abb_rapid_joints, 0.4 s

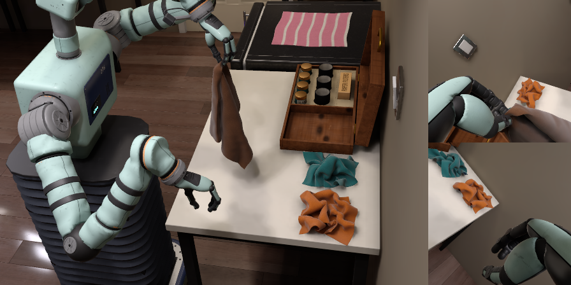R joints 31 44 8 124 94 -132 71, 470 -313 184, 0 0 -100, 100 9 0, 21, tips 13 23 104, 18 56 105, 3 56 105. L joints 109 33 -46 90 117 -127 101, 480 -34 419, 0 0 -100, -94 34 0, 0, tips 13 -35 103, 16 -47 105, 4 -46 104. Torso joints 242. Base. Camera 770 -1158 1087, -22 75 -62, 97 21 -10
T_ROB_R: MoveAbsJ [30.9,44.1,7.6,124.1,93.6,-132.4,70.8], vmax, fine, tool0;
T_ROB_R: g_MoveTo 20.7;
T_ROB_R: Set_thumb [12.8,22.7,104.2];
T_ROB_R: Set_index [17.7,55.8,105.2];
T_ROB_R: Set_middle [3.4,56.3,104.8];
T_ROB_L: MoveAbsJ [108.6,32.8,-45.6,90.2,117.2,-126.9,101.4], vmax, fine, tool0;
T_ROB_L: g_MoveTo 0.0;
T_ROB_L: Set_thumb [12.9,-34.8,102.9];
T_ROB_L: Set_index [16.2,-47.0,104.9];
T_ROB_L: Set_middle [3.8,-46.4,104.1];
Set_torso [242.4];
Set_base [0.0,0.0,0.0];

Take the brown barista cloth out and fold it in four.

T_ROB_R: g_MoveTo 20.4;
T_ROB_R: Set_thumb [13.0,22.6,104.2];
T_ROB_R: Set_index [17.4,56.0,105.3];
T_ROB_R: Set_middle [3.3,56.6,104.9];
T_ROB_L: Set_thumb [16.6,-59.7,89.7];
T_ROB_L: Set_index [16.5,-27.8,95.6];
T_ROB_L: Set_middle [4.3,-39.4,100.8];
Set_base [0.0,-0.2,0.0];
